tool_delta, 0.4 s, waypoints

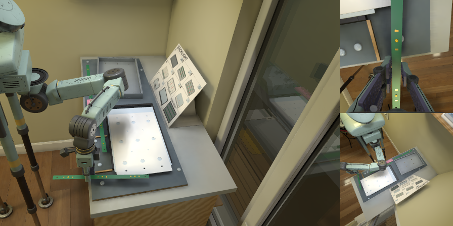R -199 855 633, 1 100 -1, 11 -1 -99, 17. Base. Camera 913, 8 63 77, 99 -13 0

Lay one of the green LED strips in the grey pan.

R528354492501499530491 B500500500
